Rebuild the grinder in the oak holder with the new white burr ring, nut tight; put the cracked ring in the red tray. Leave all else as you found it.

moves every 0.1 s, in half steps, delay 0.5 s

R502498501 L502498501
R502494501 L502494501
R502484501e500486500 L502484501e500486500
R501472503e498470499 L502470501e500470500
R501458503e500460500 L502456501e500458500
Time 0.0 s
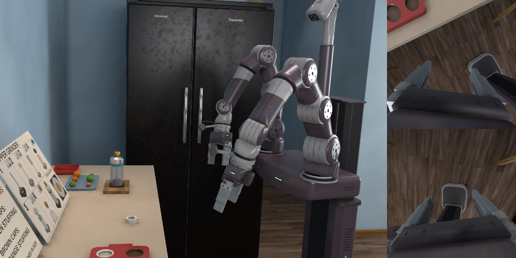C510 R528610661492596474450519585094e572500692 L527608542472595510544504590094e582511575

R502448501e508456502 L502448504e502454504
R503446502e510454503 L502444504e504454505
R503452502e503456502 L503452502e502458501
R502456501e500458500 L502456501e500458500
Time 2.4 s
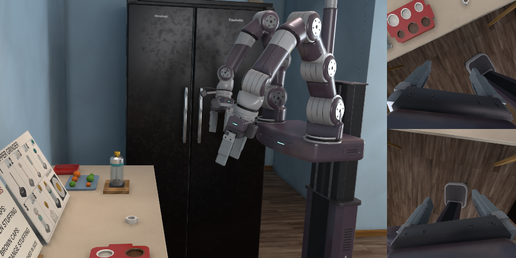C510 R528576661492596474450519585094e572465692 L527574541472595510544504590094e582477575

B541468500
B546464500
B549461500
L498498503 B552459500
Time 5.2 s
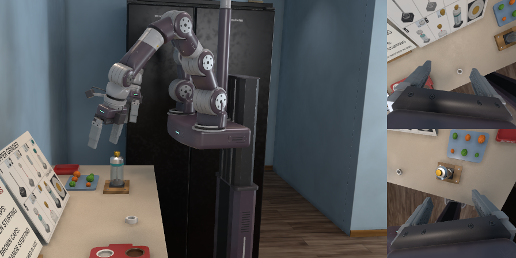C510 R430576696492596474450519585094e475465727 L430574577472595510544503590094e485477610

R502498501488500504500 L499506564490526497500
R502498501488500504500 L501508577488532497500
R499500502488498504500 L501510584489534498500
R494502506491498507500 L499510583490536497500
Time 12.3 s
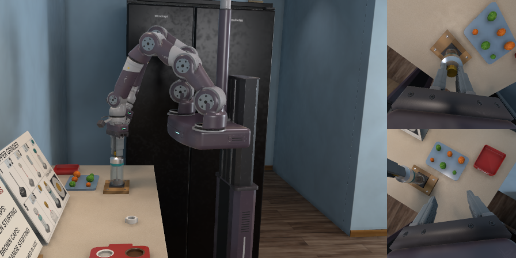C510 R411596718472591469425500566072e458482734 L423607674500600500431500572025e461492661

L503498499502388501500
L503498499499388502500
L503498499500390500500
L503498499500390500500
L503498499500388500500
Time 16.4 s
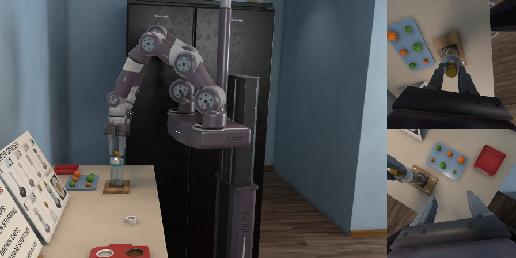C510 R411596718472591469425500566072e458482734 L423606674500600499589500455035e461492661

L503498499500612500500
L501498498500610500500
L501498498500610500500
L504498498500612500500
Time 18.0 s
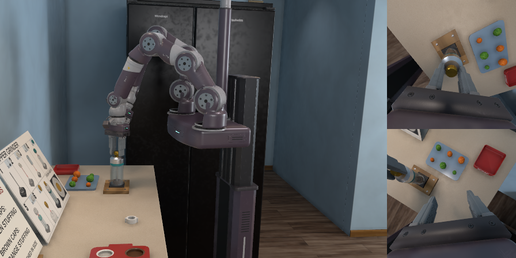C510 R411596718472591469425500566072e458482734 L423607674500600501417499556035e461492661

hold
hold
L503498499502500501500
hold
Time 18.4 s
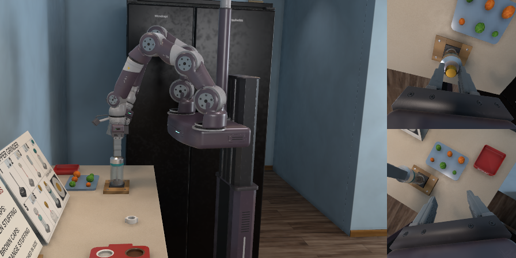C510 R411596719472591469425500566072e458482734 L423607674500600500484500599035e461492661

hold
L503498499500454500478
L503498499500408500500
L503498499500390500500
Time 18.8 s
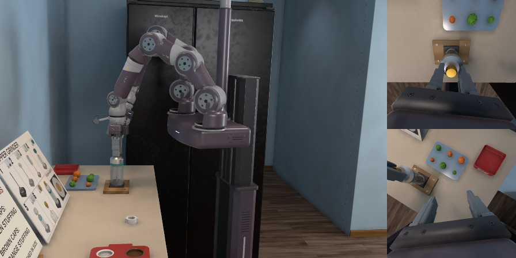C510 R411596719472591469425500566072e458482734 L423606674500600500503500600035e461492661

L503498499500390500500
L503498499500390500500
L503498499500390500500
L503498499500390500500
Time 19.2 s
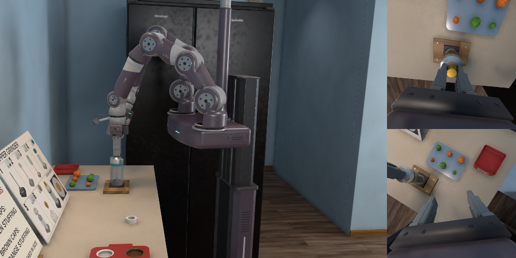C510 R411596718472591469425500566072e458482734 L423606674500600501481499598024e461492661

L503498499500388500500
L503498499500388500500
L503498499500390500500
L503498499500390500500
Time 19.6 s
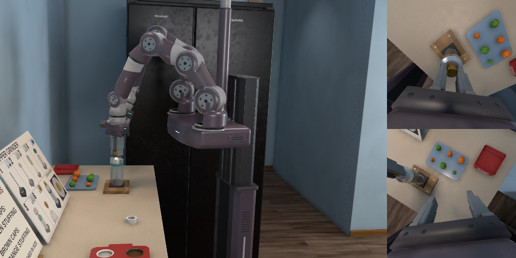C510 R411596718472591469425500566072e458482734 L423606674499600501416499554024e462492661

L503498499500390500500
L503498499500390500500
L503498499500390500500
L503498499500388500500
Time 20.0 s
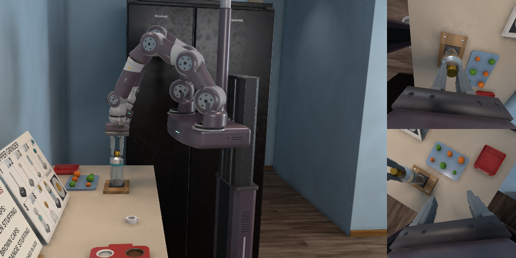C510 R411596718472591469425500566072e458482734 L423606674499600500403499475024e462492661

L503498499502390501500
L503498499502390501500
L503498499500390500500
L503498499500390500500
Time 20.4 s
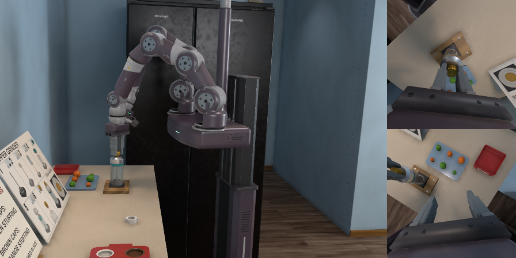C510 R411596718472591469425500566072e458482734 L423606674499600499452499412024e462492661

L503498499502388501500
L503498499502388501500
L504498500499388502500
L504498500499390502500
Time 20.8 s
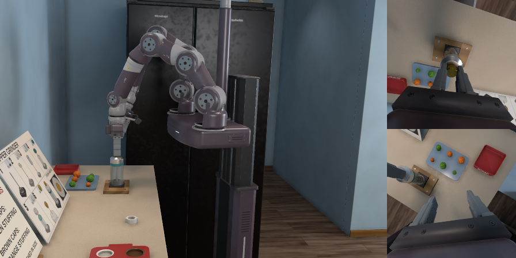C510 R411596718472591469425500566072e458482734 L423606673500600499540499408024e462493661

L503498499500390500500
L503498499502388501500
L503498499499390502500
L502498501499388502500
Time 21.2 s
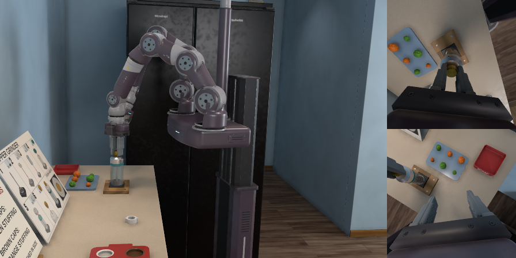C510 R411596718472591469425500566072e458482734 L423606673501600500590499457024e462493661

L502498501499396502510
L503498499499434502500
hold
hold
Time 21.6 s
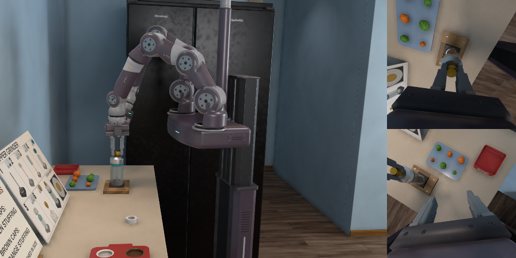C510 R411596718472591469425500566072e458482734 L423606673500600500593499537024e462493661

hold
hold
L503498499500546500500
L503498499500590500500
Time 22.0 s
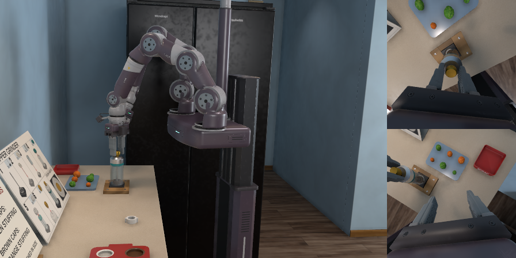C510 R411596719472591469425500566072e458482734 L423606674500600500556500583034e462493661

L503500499500608500500
L503500499501612498500
L503498499501612498500
L501498498502610501500
L501498498502612501500
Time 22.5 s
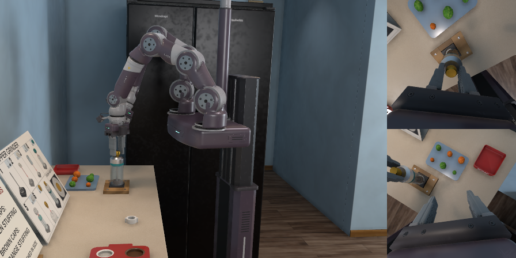C510 R411596718472591469425500566072e458482734 L423606674500600500566500575034e462493661

L504498498500610500500
L504498498500610500500
L503498499500610500500
L503498499500612500500
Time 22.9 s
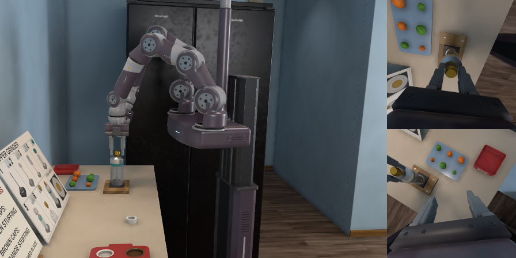C510 R411596719472591469425500566072e458482734 L423606674501600500600499504034e462493661

L503498499500612500500
L504498498500610500500
L503498499500612500500
L503500499500612500500
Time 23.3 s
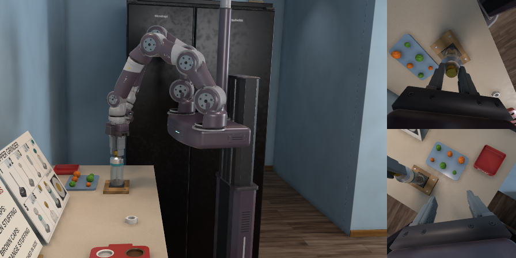C510 R411596718472591469425500566072e458482734 L423606674500600500571500430034e462493661

L503500499500610500500
L504498498500610500500
L503498499499612502500
L503498499499610502500
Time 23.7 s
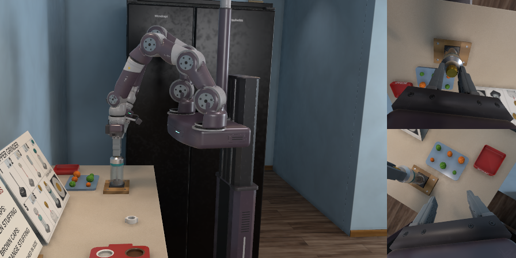C510 R411596719472591469425500566072e458482734 L423606674500600500497500400034e462493661

L503498499500612500500
Re502500501 L501498498500612500500e493496500
L501498498500612500500
L504498498500610500500
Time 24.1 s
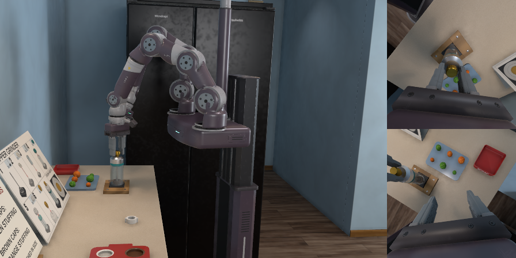C510 R411596719472591469425500566072e458482734 L423606674500600500425500434034e462493661

L504498498500610500500
L503498499500612500500
L503498499500610500500
L503498499500610500500
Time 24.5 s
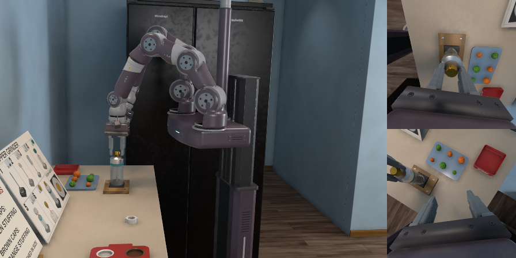C510 R411596718472591469425500566072e458482734 L423606674499600500400499510034e462492661

L503498499502604501500
L503498499502566501500
hold
L503498499500504500500
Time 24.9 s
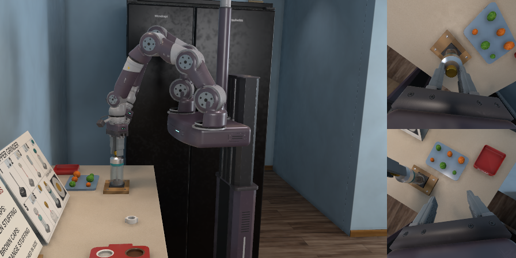C510 R411596718472591469425500566072e458482734 L423606674500600500439500579034e461492661

hold
hold
L504498498499454502478
L504498498499408502500
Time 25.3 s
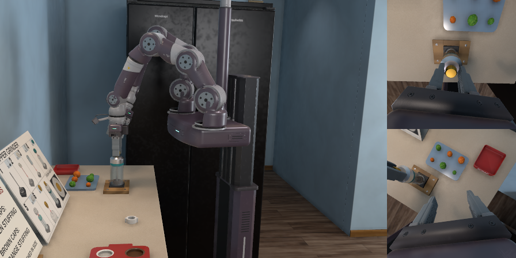C510 R411596719472591469425500566072e458482734 L423606674500600501503499600034e461492661

L503498499500390500500
L503498499500388500500
L503498499500390500500
L503498499500390500500
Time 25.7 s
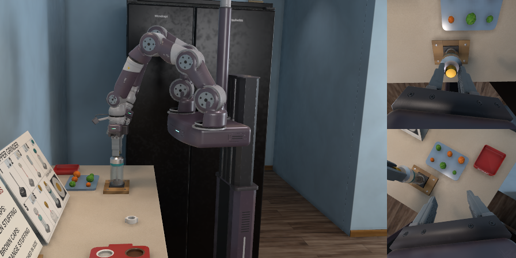C510 R411596719472591469425500566072e458482734 L423606674500600501501499600034e462492661

L503498499500390500500
L503498499500388500500
L503498499500388500500
L503498499500390500500
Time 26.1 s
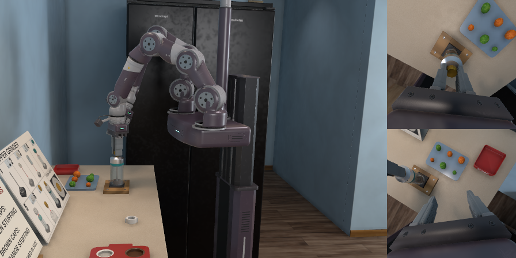C510 R411596718472591469425500566072e458482734 L423606674500600500437499578025e462492661

L503498499500390500500
L503498499500388500500
L503498499500390500500
L503498499500390500500
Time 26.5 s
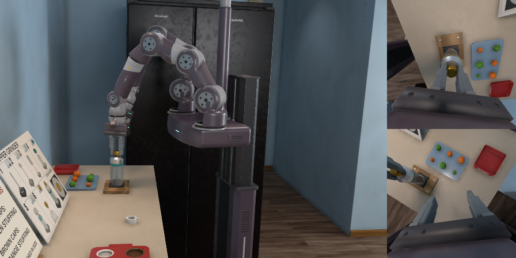C510 R411596718472591469425500566072e458482734 L423606673499600500400499507025e462492661

L503498499500390500500
L503498499500388500500
L503498499500388500500
L503498499500388500500
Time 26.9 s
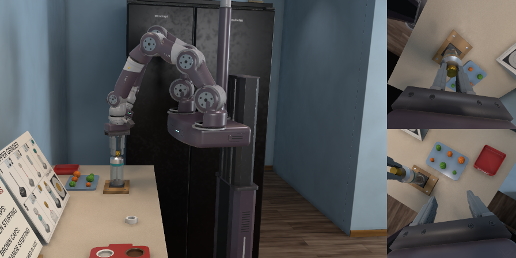C510 R411596718472591469425500566072e458482734 L423606673499600500427500432025e462492661

L503498499500390500500
L503498499500390500500
L503498499500390500500
L503498499500390500500
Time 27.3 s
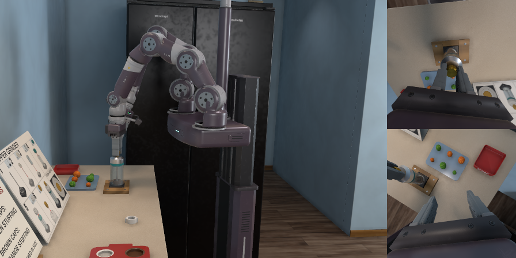C510 R411596718472591469425500566072e458482734 L423606673500600500499500400025e462492661

L503498499500388500500
L503498499500388500500
L503498499500388500500
L503498499500390500500
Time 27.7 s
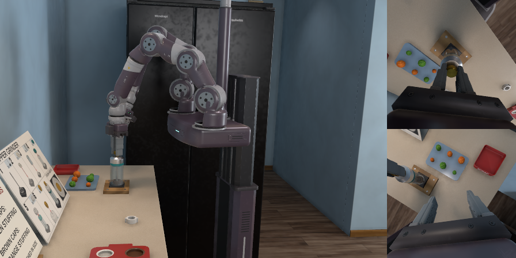C510 R411596718472591469425500566072e458482734 L423606674500600500579500439025e462493661

L503498499500390500500
L503498499500396500510
L503498499500434500500
hold
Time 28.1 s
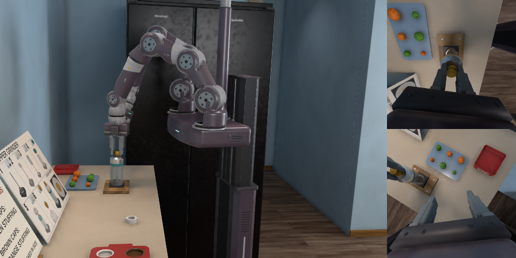C510 R411596718472591469425500566072e458482734 L423606674500600500600500506025e462493661

hold
L503498499500500500500
hold
hold
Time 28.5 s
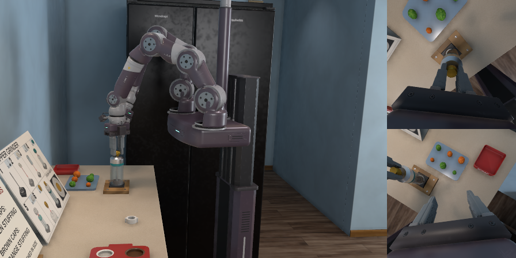C510 R411596718472591469425500566072e458482734 L423606674500600501561500579035e462493661

L503500499500546500500
L503500499500592500500
L504498498500610500500
L504498498500610500500
L503498499500610500500
L503498499500610500500
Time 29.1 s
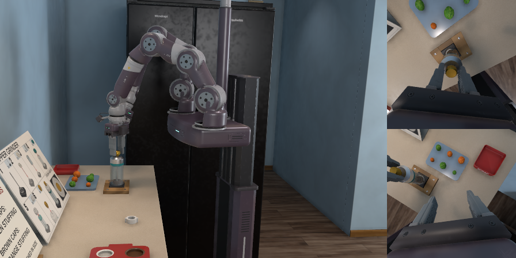C510 R411596718472591469425500566072e458482734 L423606674500600500557500582035e462493661

L503498499500610500500
L503498499500610500500
L503498499500612500500
L503498499500612500500
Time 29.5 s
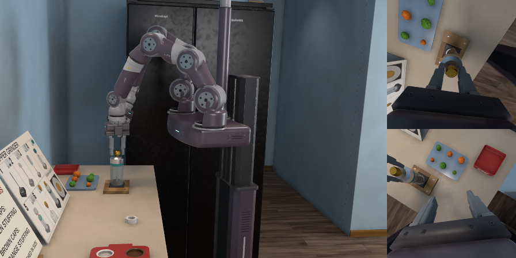C510 R411596718472591469425500566072e458482734 L423606674500600500599500513035e462493661

L504498498500610500500
L504498498500610500500
L501498498500610500500
L501498498500610500500
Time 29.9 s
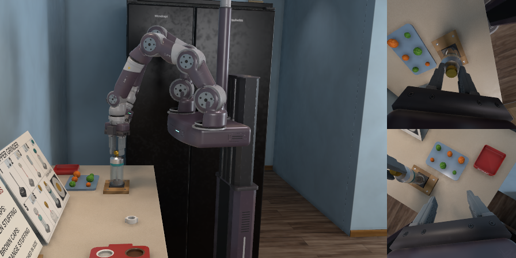C510 R411596719472591469425500566072e458482734 L423606674500600499578500437035e462493661

L503498499500610500500
L503498499498610499500
L503500499498612499500
L503500499500612500500
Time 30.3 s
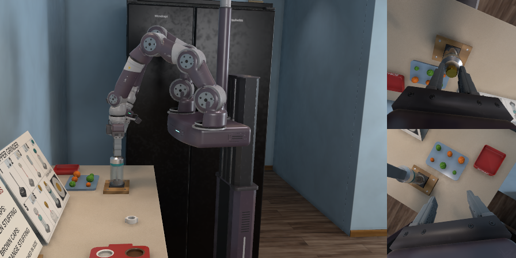C510 R411596719472591469425500566072e458482734 L423606674499600499517500402035e462492661

L503498499500610500500
L504498498500608500500
L503498499500610500500
L503498499500612500500
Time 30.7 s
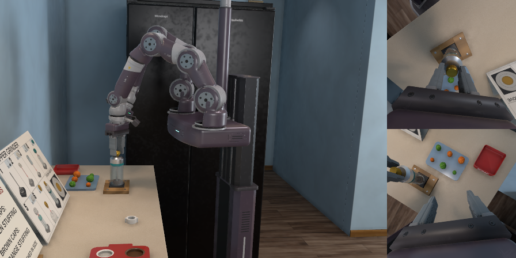C510 R411596718472591469425500566072e458482734 L423606674499600500441499420035e462492661

L503498499500610500500
L503498499500610500500
L503498499500610500500
L503498499500610500500
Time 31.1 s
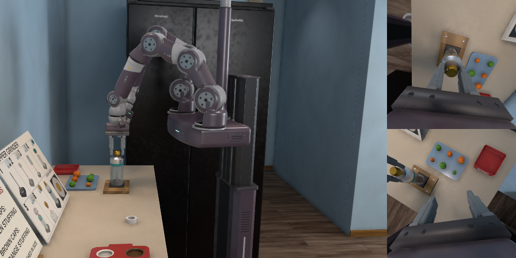C510 R411596719472591469425500566072e458482734 L423606674499600500401499488035e462493661

L504498498500612500500
L504498498502604501500
L501498498502566501500
hold
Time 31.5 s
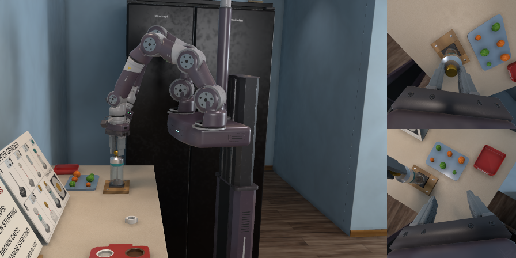C510 R411596719472591469425500566072e458482734 L423606674500600500423500564035e462493661

hold
L503498499500500500500
hold
L503498499500492500478
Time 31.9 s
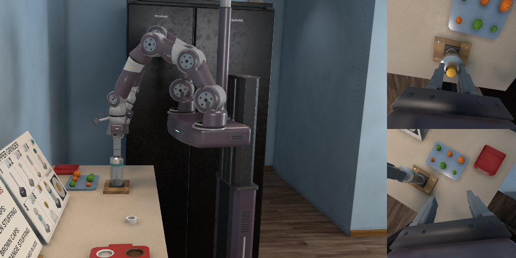C510 R411596719472591469425500566072e458482734 L423606674500600500493500600035e462493661

L503498499500454500500
L503498499500414500500
L503498499500394500500
L503498499500388500500
